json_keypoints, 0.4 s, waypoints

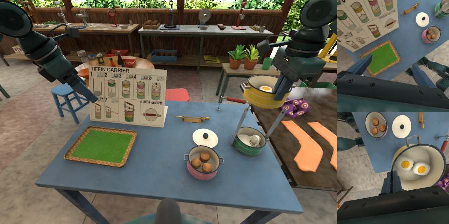R 473 -322 1152, 0 -4 -100, 100 -6 1, 3. L 502 255 1152, 23 -31 -92, -77 -64 2, 109. Base. Head 0 40. Camera 114 0 1388, 77 0 -64, 0 -100 0
{"right": {"points": [472.6, -317.1, 1271.8, 461.3, -321.5, 1151.8, 484.7, -322.9, 1152.0]}, "left": {"points": [473.5, 291.6, 1262.8, 451.7, 213.7, 1153.0, 551.5, 296.1, 1151.0]}, "base": [0.0, 0.0, 0.000], "head": [0.001, 0.698]}

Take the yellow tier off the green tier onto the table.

{"right": {"points": [442.5, -176.9, 1220.3, 433.1, -179.5, 1100.3, 453.0, -181.0, 1100.5]}, "left": {"points": [473.3, 292.0, 1262.4, 451.5, 214.1, 1152.6, 551.4, 296.5, 1150.7]}, "head": [0.003, 0.698]}
